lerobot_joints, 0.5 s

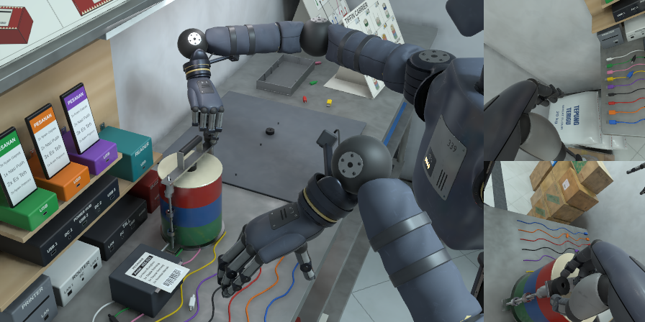R joints 85 58 -84 68 130 -92 -101, 536 -346 229, 8 12 -99, -33 94 9, 15, tips 15 26 124, 15 69 125, 6 43 74, -10 41 66, -22 40 59. L joints 76 61 -43 124 71 -102 51, 476 270 374, 0 0 -100, -100 0 0, 96, tips 15 12 123, 21 -106 124, 4 -106 125, -13 -107 122, -28 -104 102. Torso joints 786. Base. Camera 575 861 973, -8 -82 -56, -100 8 2
{"right_j1.pos": 85.2, "right_j2.pos": 58.5, "right_j3.pos": -84.3, "right_j4.pos": 68.4, "right_j5.pos": 129.5, "right_j6.pos": -91.7, "right_j7.pos": -100.9, "right_grip.pos": 15, "right_thumb_x.pos": 15.2, "right_thumb_y.pos": 26.2, "right_thumb_z.pos": 124.3, "right_index_x.pos": 15.2, "right_index_y.pos": 68.7, "right_index_z.pos": 125.1, "right_middle_x.pos": 6.1, "right_middle_y.pos": 43.3, "right_middle_z.pos": 73.8, "right_ring_x.pos": -9.9, "right_ring_y.pos": 40.7, "right_ring_z.pos": 65.8, "right_little_x.pos": -21.5, "right_little_y.pos": 39.5, "right_little_z.pos": 59.2, "left_j1.pos": 75.8, "left_j2.pos": 61.4, "left_j3.pos": -42.7, "left_j4.pos": 123.6, "left_j5.pos": 71.3, "left_j6.pos": -101.7, "left_j7.pos": 50.6, "left_grip.pos": 100, "left_thumb_x.pos": 15.1, "left_thumb_y.pos": 12.0, "left_thumb_z.pos": 123.1, "left_index_x.pos": 21.1, "left_index_y.pos": -105.7, "left_index_z.pos": 124.2, "left_middle_x.pos": 4.0, "left_middle_y.pos": -106.2, "left_middle_z.pos": 125.3, "left_ring_x.pos": -12.5, "left_ring_y.pos": -106.9, "left_ring_z.pos": 121.5, "left_little_x.pos": -28.1, "left_little_y.pos": -104.4, "left_little_z.pos": 102.2, "t1.pos": 786.3, "forward.pos": 0.0, "left.pos": 0.0, "turn_left.pos": 0.0}

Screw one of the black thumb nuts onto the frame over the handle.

{"right_j1.pos": 85.5, "right_j2.pos": 55.9, "right_j3.pos": -84.0, "right_j4.pos": 65.6, "right_j5.pos": 128.1, "right_j6.pos": -96.5, "right_j7.pos": -106.4, "right_grip.pos": 0, "right_thumb_x.pos": 15.3, "right_thumb_y.pos": 31.8, "right_thumb_z.pos": 123.6, "right_index_x.pos": 15.3, "right_index_y.pos": 62.5, "right_index_z.pos": 125.3, "right_middle_x.pos": 5.7, "right_middle_y.pos": 43.7, "right_middle_z.pos": 73.7, "right_ring_x.pos": -9.9, "right_ring_y.pos": 40.5, "right_ring_z.pos": 65.1, "right_little_x.pos": -21.0, "right_little_y.pos": 39.6, "right_little_z.pos": 58.6, "left_j1.pos": 75.8, "left_j2.pos": 61.4, "left_j3.pos": -42.8, "left_j4.pos": 123.5, "left_j5.pos": 71.4, "left_j6.pos": -101.7, "left_j7.pos": 50.5, "left_grip.pos": 100, "left_thumb_x.pos": 15.1, "left_thumb_y.pos": 12.0, "left_thumb_z.pos": 123.1, "left_index_x.pos": 21.1, "left_index_y.pos": -105.7, "left_index_z.pos": 124.2, "left_middle_x.pos": 4.0, "left_middle_y.pos": -106.2, "left_middle_z.pos": 125.3, "left_ring_x.pos": -12.5, "left_ring_y.pos": -106.9, "left_ring_z.pos": 121.5, "left_little_x.pos": -28.1, "left_little_y.pos": -104.4, "left_little_z.pos": 102.2, "t1.pos": 786.3, "forward.pos": 0.0, "left.pos": 0.0, "turn_left.pos": 0.0}
